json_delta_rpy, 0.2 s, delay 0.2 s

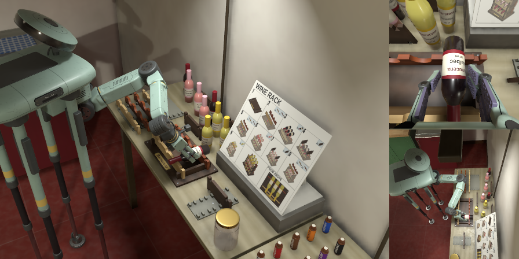R 402 -522 80, 53 -20 -82, -35 -94 0, 59. Base. Camera -630 -1403 1238, 61 51 -60, 65 -76 1

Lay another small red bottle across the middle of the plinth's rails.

{"arm": {"position": {"x": 1.3, "y": 8.3, "z": 18.0}, "rotation": {"roll": -0.8, "pitch": 0.8, "yaw": 0.9}, "grip": 0.61}}
